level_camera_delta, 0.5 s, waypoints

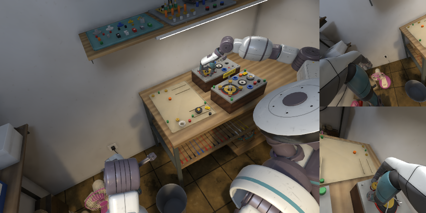R 224 805 1121, 0 100 0, -94 0 34, 16, tips 22 33 153, 23 85 155, 8 55 93. L -232 651 306, 0 100 0, 69 0 -72, 119, tips 21 14 152, 30 -130 154, 6 -130 154. Base. Camera 944, -11 69 72, 99 16 0

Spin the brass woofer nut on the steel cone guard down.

R480501502499500500499t500500500i499499500m500500500 L500500501500500500500 B500500500
